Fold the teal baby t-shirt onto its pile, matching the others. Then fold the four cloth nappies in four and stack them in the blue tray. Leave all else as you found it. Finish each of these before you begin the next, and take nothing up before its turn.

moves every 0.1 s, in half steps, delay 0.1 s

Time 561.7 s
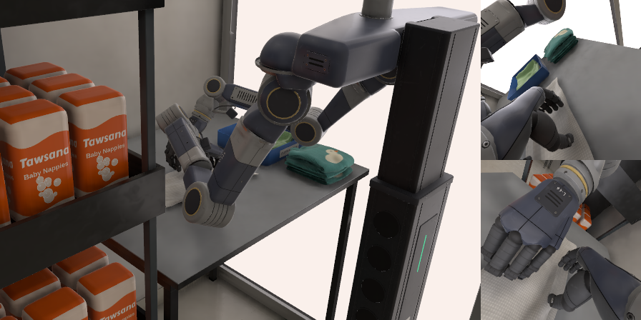C525 R470680610498600498427497431058t515510624i521583625m504583625r487584622l472586609e557642602 L488681589503600503425504434057t515489624i521417625m504417625r487417622l472414610e491651504

R502526500 L502524498
R502524500 L502524500
R502514500 L502516500
hold
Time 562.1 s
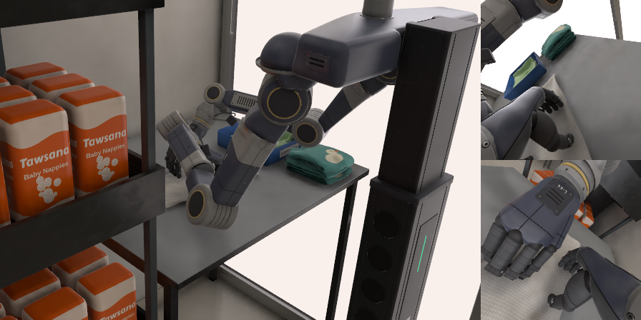C525 R470685610498600498427497432059t515510624i521583625m504583625r487584622l472586609e558642601 L488685589502600503425503434058t515490624i521417625m504417625r487417622l472414610e493652504

Rt500501500
hold
Rr500497500l500497500 Lt500498501r500502500l500503500
Rt500510500i500496500m500498500r500494500l500494500 Lt501492500i500504500m500502500r500506500l500506500
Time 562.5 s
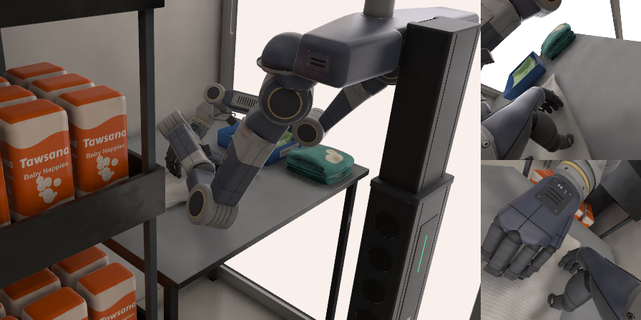C525 R470685610498600498427497432059t515510624i521583625m504583625r487584622l472586609e558642602 L489685589501600502425502434058t515490624i521417625m504417625r487417622l472414610e492652504

Rt501518498i500491499m500495499 Lt501485499i500507499m500504499
Rt502525497i500488499m500493499r500496500l500496500 Lt501478497i500510499m501506499
Rt502521496i500489499m500492499r500495500l500496500 Lt501479497i500509499m500506499r500503500l500503500
Rt500509499m500493500r500493500l500493500 Lt501487498i500507500m500505500r500505500l500505500
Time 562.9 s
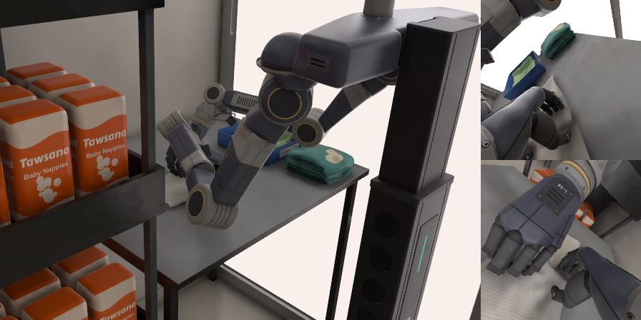C525 R470685610498600498427498432032t516528622i521573625m504578624r487578622l472579609e558642602 L488685589501600502425502434038t515476623i521425625m504421625r487422622l472420610e492652504

Rt499500501m500494500r500492500l500492500 Lt501497500m500505500r500506500l500507500
Rt499496502r500493500l500493500 Lt500503501i500503500r500506500l500506500
Rt499495502r500495500l500495500 Lt500504501i500502500r500505500l500505500
Rt499495502i500501501m500499501r500498500l500498500 Lt500505502i500501501r500502500l500502500
